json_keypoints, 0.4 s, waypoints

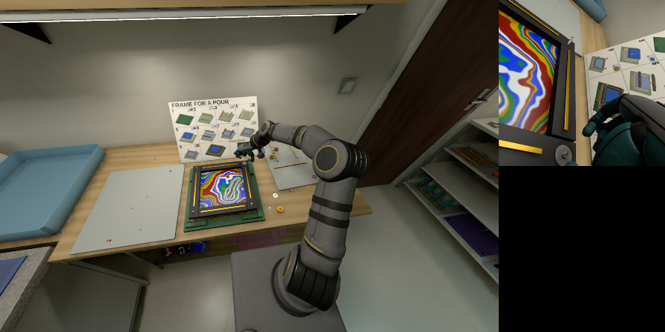R 553 88 83, 0 0 -100, 51 86 0, 20, tips 14 17 91, 14 62 92, 5 37 57. Base. Head -9 49. Camera 18 147 653, 65 -10 -75, -15 -99 0
{"arm": {"points": [552.6, 88.8, 203.2, 542.5, 71.2, 83.2, 562.7, 105.5, 83.1], "thumb": [13.6, 16.9, 91.0], "index": [13.9, 61.6, 91.7], "middle": [5.0, 36.9, 57.4]}, "base": [0.0, 0.0, 0.000], "head": [-0.150, 0.850]}

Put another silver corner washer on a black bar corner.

{"arm": {"points": [473.5, 23.0, 242.6, 465.1, 4.0, 122.7, 481.2, 41.2, 122.5], "thumb": [13.4, 16.8, 91.0], "index": [13.7, 61.2, 91.7], "middle": [5.0, 36.9, 61.5]}, "base": [0.2, -0.8, 0.000], "head": [-0.149, 0.848]}
